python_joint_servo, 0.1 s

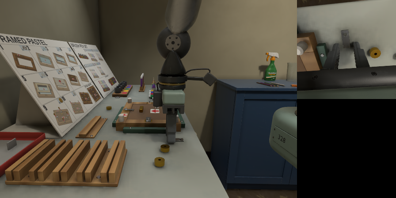R joints 30 28 8 139 -17 14 -7, 346 -129 17, 0 0 -100, 1 100 0, 27. Torso joints 513. Base. Camera 392 326 219, 2 -97 -23, -100 -2 0
arm.servo_j([0.529, 0.492, 0.143, 2.419, -0.288, 0.244, -0.115])
arm.gripper.move(0.027)
torso.move(0.513)
base.move(0.000, 0.000, 0.000)

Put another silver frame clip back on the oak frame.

arm.servo_j([0.521, 0.503, 0.134, 2.419, -0.292, 0.233, -0.111])
